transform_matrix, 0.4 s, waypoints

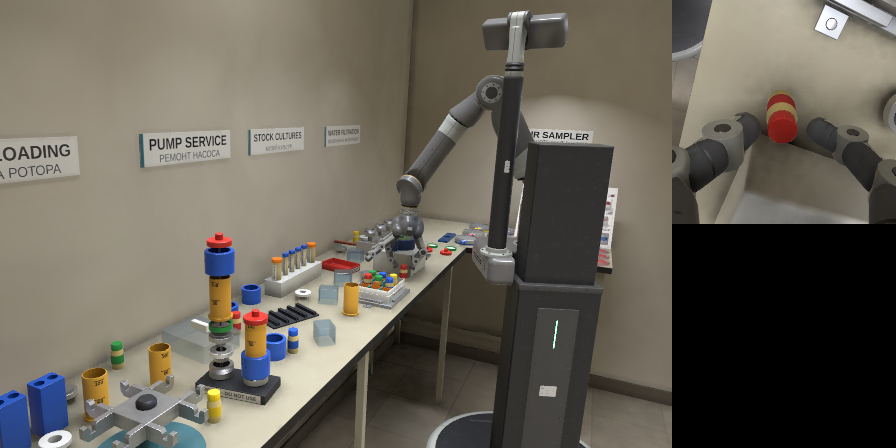R 234 394 68, 0 4 -100, 6 100 4, 35, tips 0 -30 176, 30 124 157, 0 28 178, -30 125 157. Base. Camera -1536 546 595, 97 5 -22, 6 -100 3
matrix: -0.998 0.062 0.002 0.234 0.063 0.997 0.038 0.394 0.000 0.038 -0.999 0.068; gripper: 0.035; thumb: 0.000 -0.030 0.176; index: 0.030 0.124 0.157; middle: 0.000 0.028 0.178; ring: -0.030 0.125 0.157
base: 0.000 0.000 0.000

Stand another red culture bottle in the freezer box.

matrix: -0.998 0.062 0.003 0.234 0.062 0.997 0.040 0.393 0.000 0.040 -0.999 0.068; gripper: 0.023; thumb: 0.000 -0.025 0.176; middle: 0.000 0.023 0.178; ring: -0.030 0.124 0.157
